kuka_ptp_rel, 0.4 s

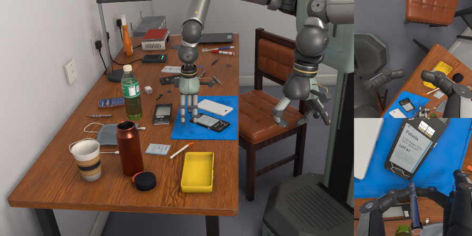R joints 110 31 -125 97 -64 12 93, 557 -202 60, 2 -1 -100, 49 87 0, 5, tips 0 -13 129, 23 81 144, 0 10 131, -23 81 144. L joints 137 55 -123 125 -77 14 -25, 473 287 217, 18 1 -98, 98 -2 18, 26, tips 0 23 129, 23 -102 129, 0 -21 131, -23 -102 129. Torso joints 630. Base. Camera 1066 996 770, -30 -81 -49, -92 39 -8

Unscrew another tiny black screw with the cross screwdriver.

R: PTP_REL {A1 3.43, A2 -0.93, A3 -5.34, A4 1.98, A5 5.44, A6 1.91, A7 -47.11}
R: GRIP(0.0)
L: GRIP(26.5)
